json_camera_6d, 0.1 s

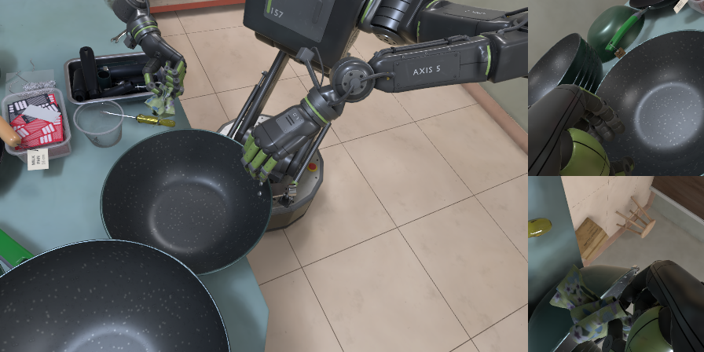R -230 -178 797, -6 96 -28, 87 19 45, 0, tips 18 37 106, 19 51 108, 7 45 62, -10 43 56, -22 42 51. L -4 -28 670, -25 59 77, 86 -24 46, 26, tips 15 -26 124, 21 -67 125, 4 -67 125, -12 -68 121, -28 -70 109. Camera 750, 16 -53 -83
{"right": {"position": [-0.230, -0.178, 0.797], "rotation": [-0.484, 0.217, 0.848, 0.873, 0.190, 0.450], "gripper": 0.000, "thumb": [0.018, 0.037, 0.106], "index": [0.019, 0.051, 0.108], "middle": [0.007, 0.045, 0.062], "ring": [-0.010, 0.043, 0.056], "little": [-0.022, 0.042, 0.051]}, "left": {"position": [-0.004, -0.028, 0.670], "rotation": [-0.454, -0.771, 0.446, 0.856, -0.239, 0.458], "gripper": 0.026, "thumb": [0.015, -0.026, 0.124], "index": [0.021, -0.067, 0.125], "middle": [0.004, -0.067, 0.125], "ring": [-0.012, -0.068, 0.121], "little": [-0.028, -0.070, 0.109]}}

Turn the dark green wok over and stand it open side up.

{"right": {"position": [-0.210, -0.159, 0.806], "rotation": [-0.454, 0.190, 0.870, 0.876, 0.271, 0.398], "gripper": 0.000, "thumb": [0.020, 0.053, 0.097], "index": [0.022, 0.036, 0.097], "middle": [0.007, 0.045, 0.062], "ring": [-0.010, 0.043, 0.056], "little": [-0.021, 0.042, 0.051]}, "left": {"position": [0.002, -0.001, 0.634], "rotation": [-0.442, -0.789, 0.428, 0.875, -0.273, 0.400], "gripper": 0.026, "thumb": [0.015, -0.026, 0.124], "index": [0.021, -0.067, 0.125], "middle": [0.003, -0.067, 0.125], "ring": [-0.012, -0.068, 0.121], "little": [-0.028, -0.069, 0.110]}}
